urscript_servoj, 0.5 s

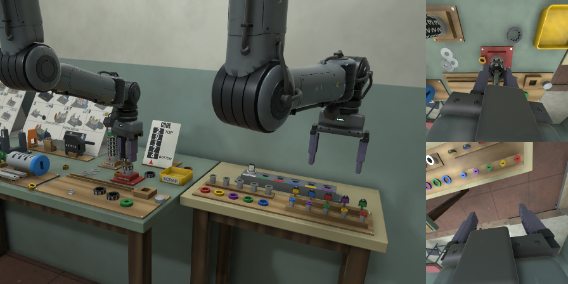R joints -4 -2 16 103 -2 -98 -14, 394 -345 993, 0 0 -100, 0 -100 0, 94. L joints 0 0 6 81 1 -80 -15, 418 285 882, 0 0 -100, -14 -99 0, 35. Torso joints 677. Base. Camera -416 -399 1244, 87 40 -27, 43 -90 5
servoj([-0.0707, -0.0267, 0.2837, 1.7940, -0.0395, -1.7187, -0.2457]) # right
rq_move(0) # right
servoj([-0.0080, -0.0027, 0.0995, 1.4129, 0.0220, -1.4022, -0.2581]) # left
rq_move(161) # left
set_torso([0.677])
set_base([0.000, 0.000, 0.0000])

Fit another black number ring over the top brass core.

servoj([-0.0034, -0.0022, 0.0999, 1.3997, 0.0214, -1.3929, -0.2580]) # left
rq_move(188) # left
set_base([0.000, 0.000, -0.0002])
